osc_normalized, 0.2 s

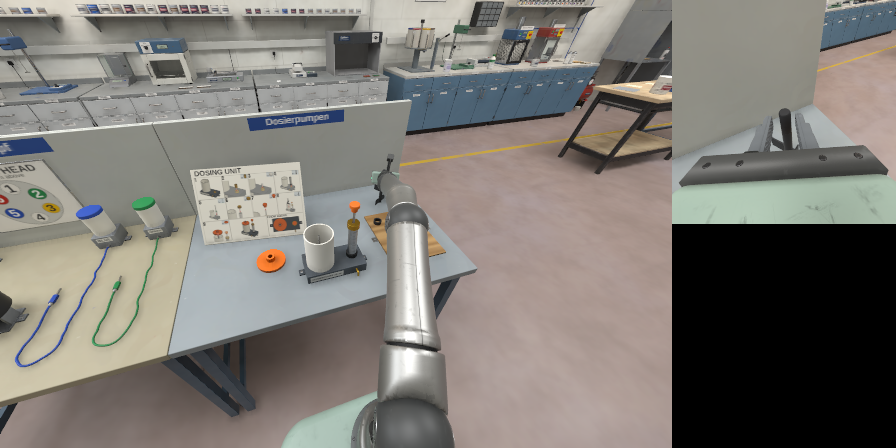R 887 -374 1012, 85 -38 -36, -40 -91 0, 32. Base. Head -17 41. Camera 13 125 1570, 72 -22 -66, -30 -96 0

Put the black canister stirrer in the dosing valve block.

[0.000, 0.000, 0.000, 0.000, 0.000, 0.000, 1.00, 0.000, 0.000, 0.000, 0.000, 0.000]
